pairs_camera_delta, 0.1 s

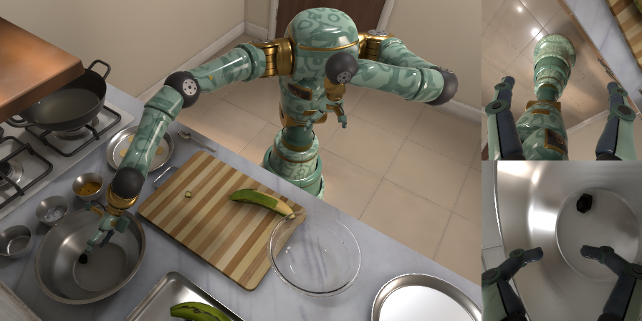R -322 200 819, -45 88 12, 15 -5 99, 31, tips 0 -21 84, 0 21 85. L 207 -81 905, -2 65 76, -99 12 -12, 83, tips 0 50 96, 0 -49 97. Camera 812, 2 -65 -76

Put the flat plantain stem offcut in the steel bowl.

R: position x=+1 y=-2 z=-2 grip=+1 thumb thumb_x=+0 thumb_y=+0 thumb_z=+0 index index_x=+0 index_y=+0 index_z=+0 | L: position x=+0 y=+0 z=+0 rotation rx=-0.1 ry=+0.0 rz=+0.0
